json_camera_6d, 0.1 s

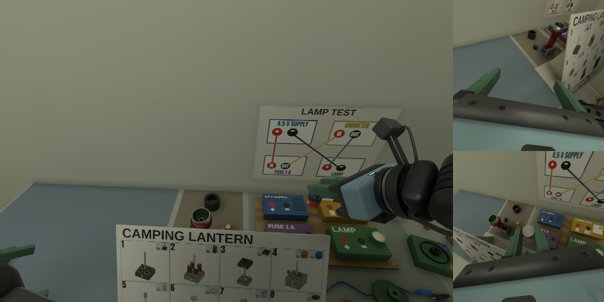R 182 68 401, -35 12 93, 89 -27 37, 24. L -379 237 409, 58 8 81, 71 44 -55, 110. Base. Camera 630, 0 -81 -58
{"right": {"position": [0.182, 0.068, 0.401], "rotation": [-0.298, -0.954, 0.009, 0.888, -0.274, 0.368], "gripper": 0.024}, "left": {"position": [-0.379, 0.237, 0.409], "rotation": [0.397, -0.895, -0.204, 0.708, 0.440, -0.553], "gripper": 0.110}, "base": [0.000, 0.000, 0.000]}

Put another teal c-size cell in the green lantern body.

{"right": {"position": [0.122, 0.060, 0.392], "rotation": [-0.356, -0.934, -0.024, 0.830, -0.328, 0.450], "gripper": 0.015}, "left": {"position": [-0.379, 0.237, 0.409], "rotation": [0.396, -0.895, -0.204, 0.708, 0.440, -0.553], "gripper": 0.110}, "base": [0.000, 0.000, 0.000]}
